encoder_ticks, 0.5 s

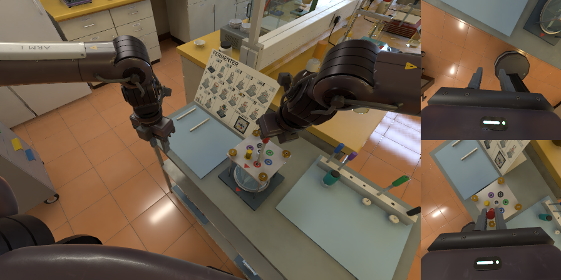R joints 112 30 -106 110 -63 -3 140, 515 -25 335, 36 22 -91, 52 -86 0, 16. L joints 120 59 -125 115 -76 10 -48, 430 279 271, 0 0 -100, -19 -98 0, 37. Torso joints 825. Base. Camera 129 24 750, 60 18 -78, 29 -96 0
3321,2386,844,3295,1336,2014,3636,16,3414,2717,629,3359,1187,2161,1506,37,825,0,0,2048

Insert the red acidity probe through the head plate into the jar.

3306,2386,837,3296,1345,1997,3633,0,3414,2717,629,3359,1187,2161,1506,37,825,0,0,2048
